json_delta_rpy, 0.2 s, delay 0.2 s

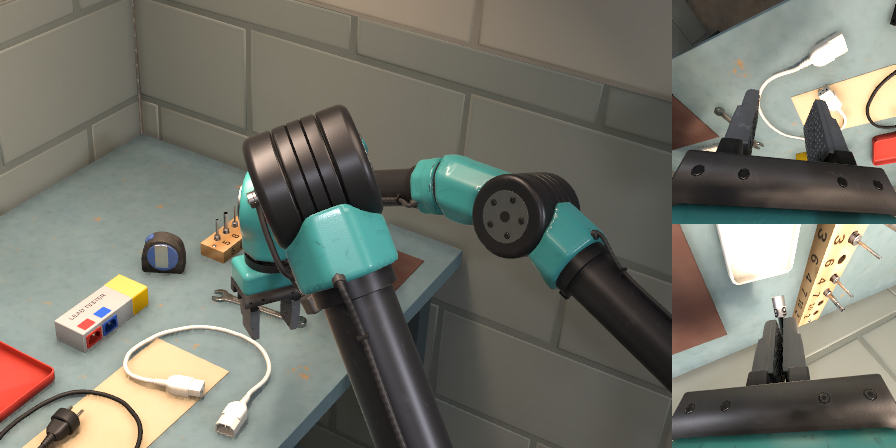R 930 -20 91, 58 2 -81, 57 70 42, 4. L 590 188 153, 0 0 -100, 0 100 0, 45. Camera -441 638 1047, 74 -39 -55, -44 -90 4

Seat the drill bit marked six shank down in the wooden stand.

{"right": {"position": {"x": 17.6, "y": 16.8, "z": 0.6}, "rotation": {"roll": -9.1, "pitch": -7.0, "yaw": 12.3}, "grip": 0.00}}
